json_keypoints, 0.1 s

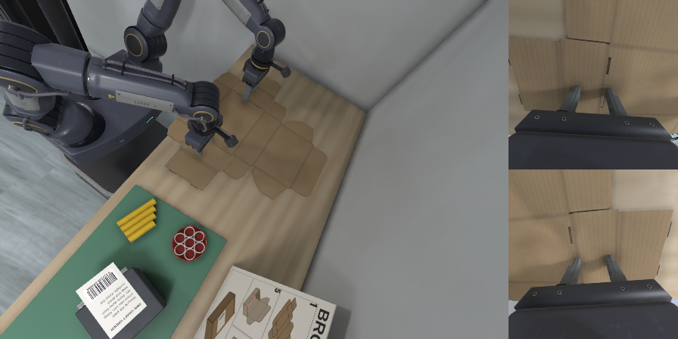R 480 15 808, 0 10 -99, 9 -99 -10, 47. L 459 289 808, 1 -8 -100, 8 -99 8, 48. Base. Camera 688 -296 1461, -6 47 -88, 80 55 24
{"right": {"points": [480.4, 2.4, 927.6, 477.0, 48.2, 811.8, 482.8, -18.4, 804.8]}, "left": {"points": [458.0, 299.5, 927.4, 462.2, 255.4, 810.7, 456.6, 323.4, 804.9]}, "base": [0.0, 0.0, 0.000]}

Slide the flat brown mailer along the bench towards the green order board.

{"right": {"points": [473.8, -27.0, 923.0, 468.6, 19.3, 807.3, 475.5, -47.9, 800.1]}, "left": {"points": [443.4, 273.3, 924.3, 447.9, 226.5, 808.7, 440.6, 293.7, 801.3]}, "base": [0.0, 0.2, 0.001]}
